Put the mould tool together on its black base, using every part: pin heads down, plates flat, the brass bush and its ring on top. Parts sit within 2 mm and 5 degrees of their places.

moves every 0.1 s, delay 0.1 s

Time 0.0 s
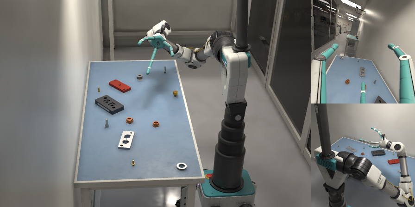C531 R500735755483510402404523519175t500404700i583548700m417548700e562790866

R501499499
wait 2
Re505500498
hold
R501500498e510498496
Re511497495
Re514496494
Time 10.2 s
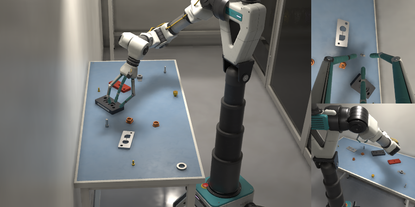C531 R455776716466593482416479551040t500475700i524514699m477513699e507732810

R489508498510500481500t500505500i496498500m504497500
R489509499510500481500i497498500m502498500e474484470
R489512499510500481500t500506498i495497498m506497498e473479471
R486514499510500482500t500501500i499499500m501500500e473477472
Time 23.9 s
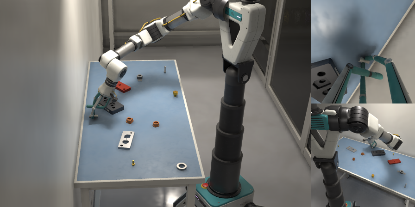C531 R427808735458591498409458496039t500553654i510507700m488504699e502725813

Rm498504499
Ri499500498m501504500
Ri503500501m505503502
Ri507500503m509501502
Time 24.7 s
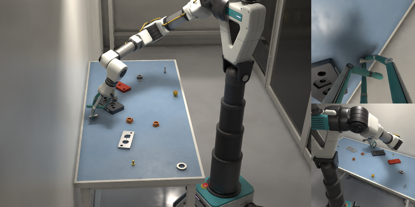C531 R427808736458591498410457496040t500553654i514506701m492507701e502725813

Ri497500500m494493497
Ri485494494m506492495
Ri483493494m514494494
Ri485493494m519497493
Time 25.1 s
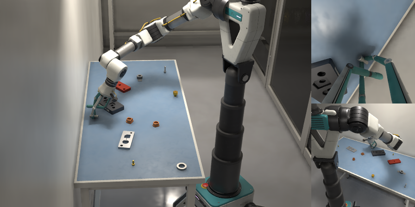C531 R427808736458591498410457496036t500553654i510504700m490499697e502725813

Rm521501493
Rm521503493
Rm520503494
Rm520504495
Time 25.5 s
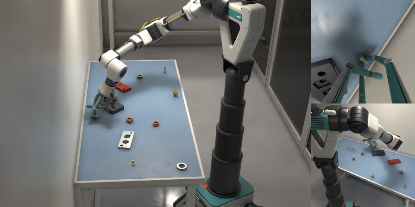C531 R427808736458591498410458496036t500553654i511505700m493499696e502725813

hold
Rm519504496
hold
hold
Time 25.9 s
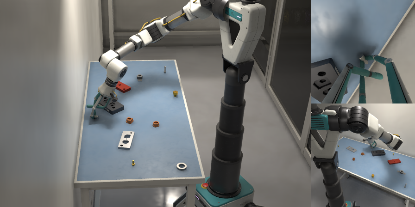C531 R427808736458591498409458496036t500553654i513506700m495500697e502725813

R502491499
R503481498500502499500
R506475494499508498500
R510476490498515497500
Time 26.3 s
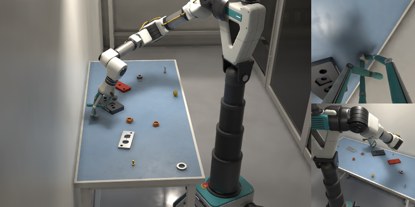C531 R427804735458591499409458499036t500553654i514506701m496499698e501724813

R513482487498520496500
R513487487499523496500
R513491487499523496500e497510474
R514493487500523496500
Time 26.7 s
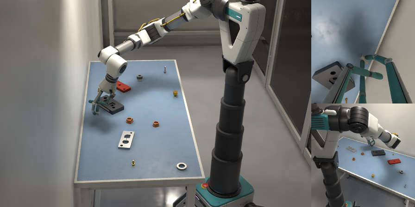C531 R432800732464593507410463522036t500553654i514506701m496499697e500726806

R514494487500523497500e495505474
R514495487500523497500e490498476
R513496487501523498500e488494477
R513496487501523499500e488492477
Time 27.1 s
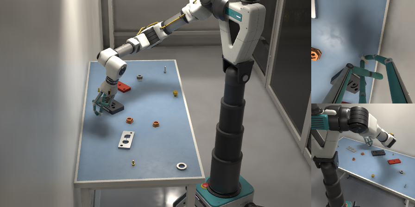C531 R436798728470594516418466545036t500553654i514506701m496499697e497726798

R514497487501523499500e488492476
R514498487501523500500e489491476
R514499487502523500500e490491475
R513500488502523500500e490491474
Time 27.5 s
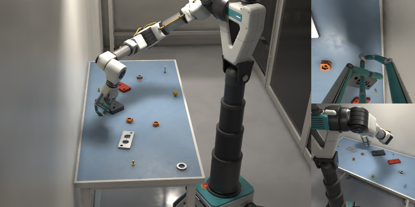C531 R441798725476594524432466565036t500553654i514506701m496499697e493723789

R514501487503523501500e491492473
R514501487503523501500e492492473
R514502487503523502500e493492472
R513504487503523502500e495492472
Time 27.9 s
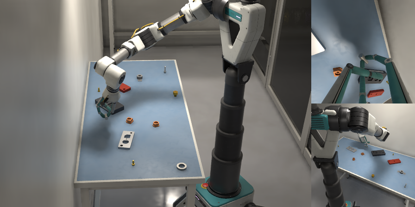C531 R445799721483593533452463580036t500553654i514506701m496499697e491721780

R513509488504523503500e497494471
R513514488504521503500e498495471
R509519492503515503500e498496477
R505520496e498496485
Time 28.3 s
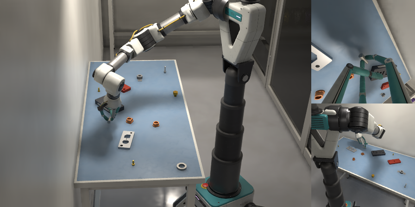C531 R450803718489591540474458587036t500553654i514506701m496499697e490719770

R502515499e499497493
hold
hold
hold
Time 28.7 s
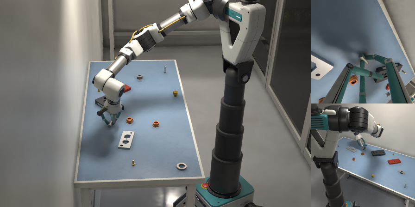C531 R450808717489591541476458587036t500553654i514506701m496499697e489718769

hold
R502499500
R502500500
R502501500
R501502500
hold
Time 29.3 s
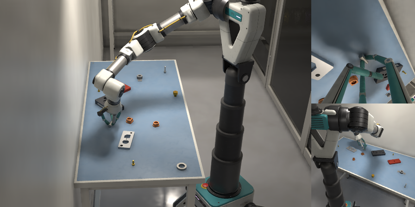C531 R450808718489591541476458588036t500553654i514506701m496500697e490718769

R501498500
R501498500
hold
hold
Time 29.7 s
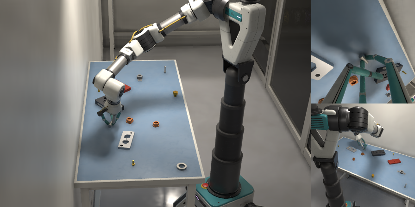C531 R450808718489591541476458587036t500553654i514506701m496500697e490718769

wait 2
Ri502501500m494504501
Ri504502500m490506501
Ri505503500m491505500
Ri503502500m490506500
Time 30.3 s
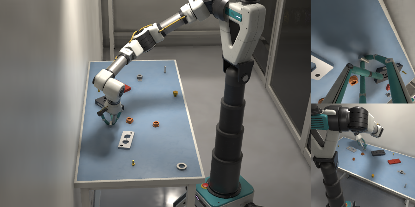C531 R450808718489591541476458587043t500553654i517507701m489504698e490718769

Ri500501499m493505501
Rm497504501
Ri499501499
Rm501500501
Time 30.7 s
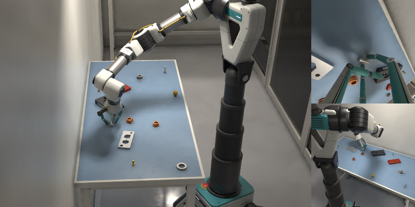C531 R450808718489591541476458587050t500553654i517509700m482510699e490718769

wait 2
R502488500
R501478500498500500500e493489509
R500469502492501499500e489482525
R499467505485501497500e489482540
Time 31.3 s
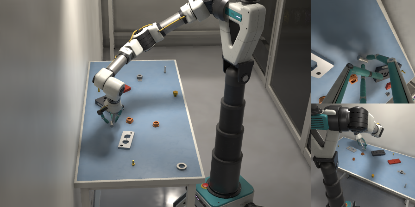C531 R450804717489591540476459588049t500553654i517509700m483510700e488716772

R498471507480502496500
R497476508477502496500
R498482508476503495500
R497485507476503495500
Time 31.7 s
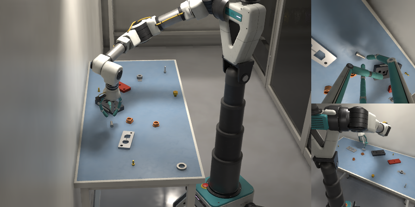C531 R449796718493598518477480595049t500553654i517509700m483510700e487712790

R498488507476503495500
R497490507476502495500
R497492508476502495500
R497494508476502495500
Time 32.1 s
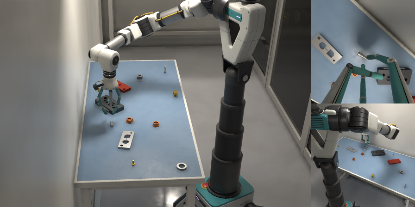C531 R448792719499600491479509597049t500553654i517509700m483510700e491713806

R497496507476503495500
R497500507476503494500
R497507506476502494500
R497515506478502495500
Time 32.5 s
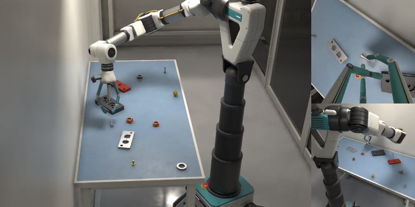C531 R447791720505593464484536592049t500553654i517509700m483510700e498715818

R498521505485502497500
R499523503
R501517500
hold
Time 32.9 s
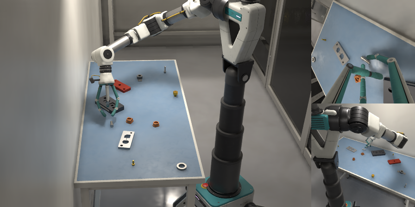C531 R446797720508586450487551585049t500553654i517509700m483510700e502720820

hold
hold
hold
hold
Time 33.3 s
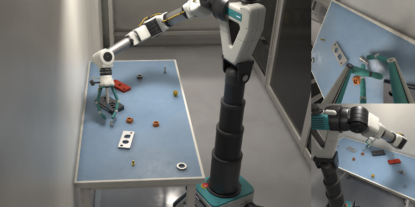C531 R446799720508586449487551585049t500553654i517509700m483510700e502720820

R504502498
R507505497500499500500
R510509494
R511510493
R509512495
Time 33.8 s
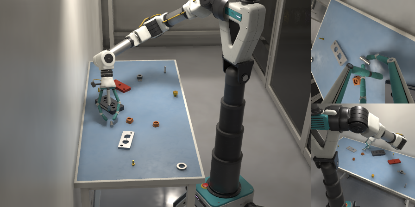C531 R449802719508586449486551585049t500553654i517509700m483510700e503722819

R506512497
R503512499
R502509500
R501505500
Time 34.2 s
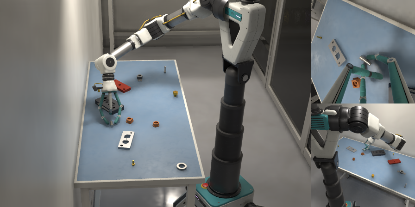C531 R450806718508586449486551585049t500553654i517509700m483510700e504723818

hold
Ri500501500m500502500
Ri500502500m501503500
Ri501503501m501504500
Ri501504501m501505500
Ri491498501m510499500
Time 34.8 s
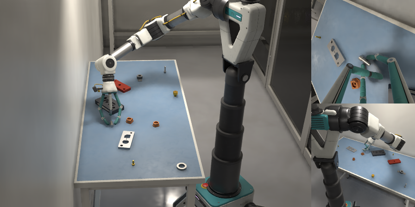C531 R450806718508586449486551585049t500553654i517510699m484510699e504724818

Rm509498501
Ri491498501m507496502
Ri491497500m506494501
Ri492497498m505494500
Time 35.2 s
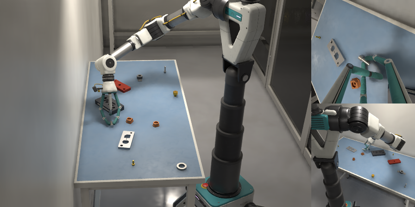C531 R450806718508586449486551585039t500553654i511506702m489506702e504723818

Ri494498496m504495497
Ri499503497m500501497
Ri503506498m497507498
Ri503506498m497510498
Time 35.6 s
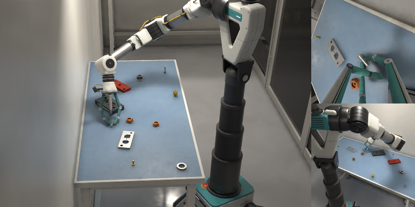C531 R450807718508586449486551585041t500553654i510507699m487506700e504724818

Ri504504499m500510498
Ri502500501m502507499
Ri499497502m503502501
Ri498496502m505495502
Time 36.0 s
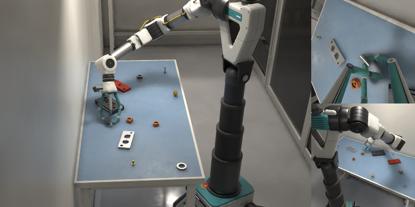C531 R450807718508586449486551585045t500553654i513509699m488512698e504724818

Ri496494501m504491502
Ri495494501m502488502
Ri487492496m509488497
Ri483493493m515489493
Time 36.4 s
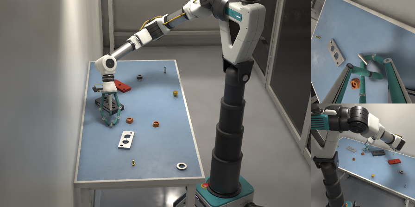C531 R450807718508586449486551585037t500553654i510502701m490499701e504724818

Ri486496494m515496494
Ri488498496m514501496
Ri489498496m512504497
Ri489496496m511504498
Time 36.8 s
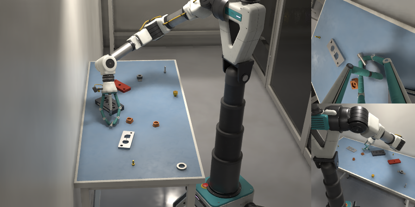C531 R450807718508586449486551585036t500553654i510501700m491497699e504724818

Ri488495495
hold
hold
hold
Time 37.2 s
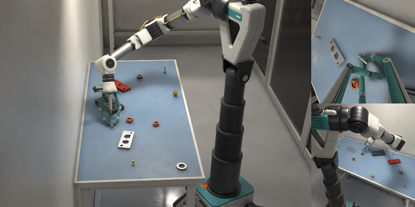C531 R450807718508586449486551585036t500553654i510499699m491501700e504724818

R502488500
R502477499501499501500
R502470498507498505500
R503471496513497509500
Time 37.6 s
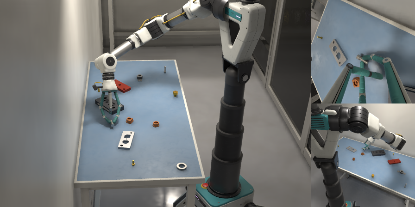C531 R450802718507587451485550586036t500553654i509498698m490502701e503721819

R504476495518496511500
R504481495520495512500
R504486495521495512500
R504488495522495512500
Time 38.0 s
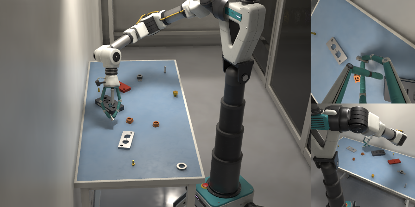C531 R450796718497596471475528593035t500553654i508496698m491504701e497715816

R504490494522495512500
R504491494522495511500
R504493494522495511500
R504494495522495510500
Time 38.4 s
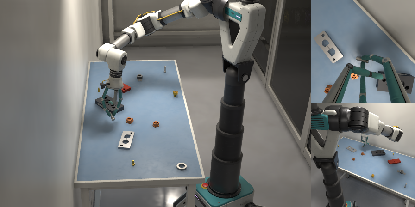C531 R450794718485599494468501595035t500553654i508496698m491504701e491713805

R504495495523495510500
R504496495523496510500
R504497495523496510500
R504498494523496509500
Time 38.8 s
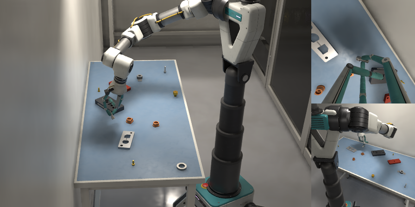C531 R450793718474595519464473589035t500553654i508495698m491504701e487712791

R504499494523495509500e490490451
R504500494523495508500e489483448
R504501495523496508500e490478445
R504502496523496508500e494478442
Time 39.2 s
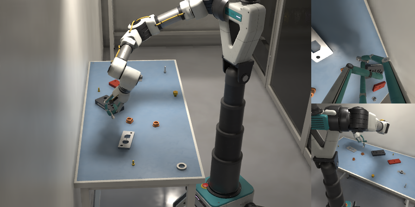C531 R451792718462582543464444574035t500553654i508495698m491504701e484708774

R504504496524497508500e501484439
R503507496524497507500e507489437
R503513496523497506500e514498437
R502518497521497506500e519504440
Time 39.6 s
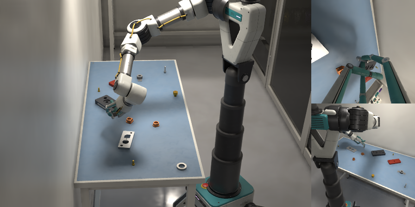C531 R451794718455566560466425557035t500553654i508495698m491504701e485703753

R502522498515498504500e519507453
R501523499e516508468
R501516500502500501500e509505484
hold
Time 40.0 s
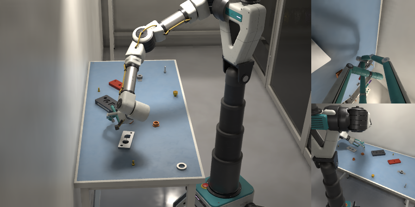C531 R451801718452556568468417546035t500553654i508495698m491504701e491706740

hold
hold
hold
R501499499
R501500499
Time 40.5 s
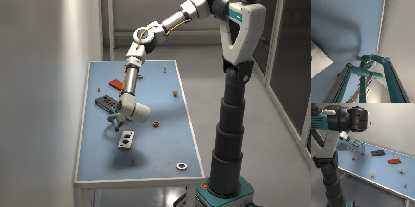C531 R451802718452556567468417547035t500553654i508495698m491504701e491706740

R501501499
R502502500
R502503500
R502503500
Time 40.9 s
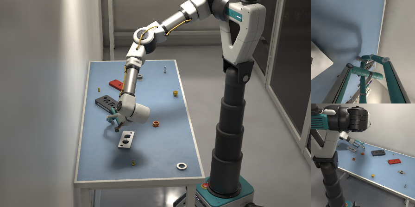C531 R451803718452556567468417547035t500553654i508495698m491504701e491706740

hold
R502502500
R502502500
R501503500
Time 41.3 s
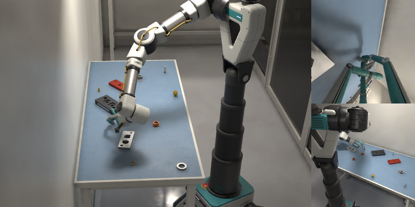C531 R451804718452556567469417547035t500553654i508496698m492506701e492707739

R501498500
hold
hold
hold
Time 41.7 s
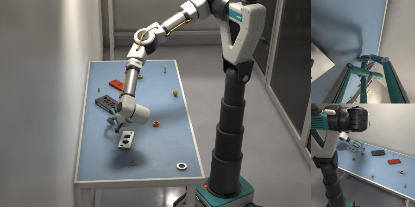C531 R451804718452556567468417547036t500553654i506493697m493507701e492707739

hold
hold
Ri513507503m491505500
Ri514507504m493504499
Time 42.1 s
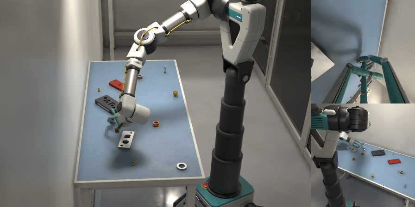C531 R451804718452556567468417547036t500553654i505493696m493508700e492707739

Ri515508504m493503498
Ri511510502m492503500
Ri506511501m494501501
Ri501508500m496500501
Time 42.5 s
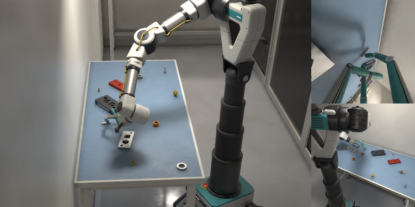C531 R451803718452556567468417547053t500553654i522506700m482512700e492707739

Ri498504500
Ri498502500
Ri498501500
hold
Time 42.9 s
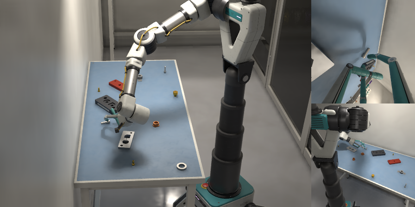C531 R451803718452556567468417547053t500553654i520511700m481511700e492707739

hold
R505493494
R509487490499500500500
R511480486495500497500
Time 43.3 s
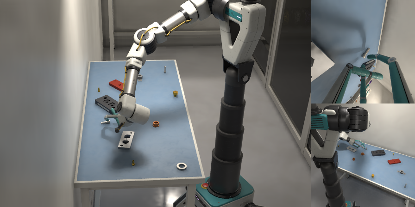C531 R452802717452557567468418547052t500553654i519511700m481511700e492706739

R510477487490500493500
R506477492486500490500
R503480498484500488500
R500481501483500488500
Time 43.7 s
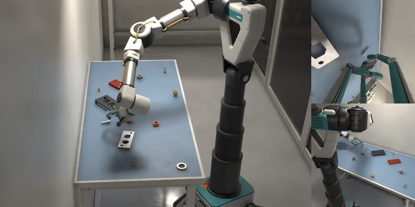C531 R454796713458569558461428557052t500553654i519511700m481511700e485699747

R499481502483500488500
R499480502483501488500
R500479503484501488500
R500478502486500490500
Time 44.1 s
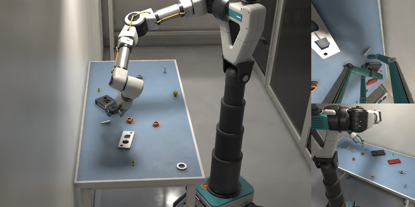C531 R454791713469585543452447570052t500553654i519511700m481511700e480693763

R500479502489500492500
R501484500493500495500
hold
hold
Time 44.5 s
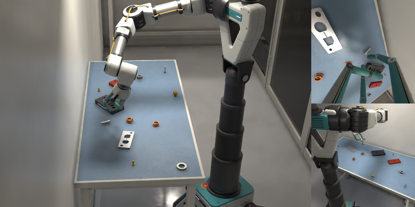C531 R454786713475591534449458575052t500553654i519511700m481511700e478690771

hold
hold
R500494501500497498500
R499489502500493496500
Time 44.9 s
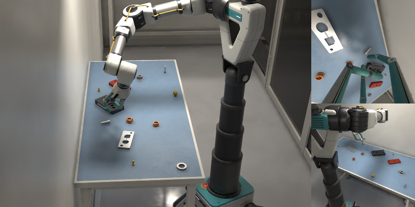C531 R455786712476591534448458574052t500553654i519511700m481511700e478689771

R497490504500488493500
R496495505499484491500
R496500506499481490500
R495502506498479490500
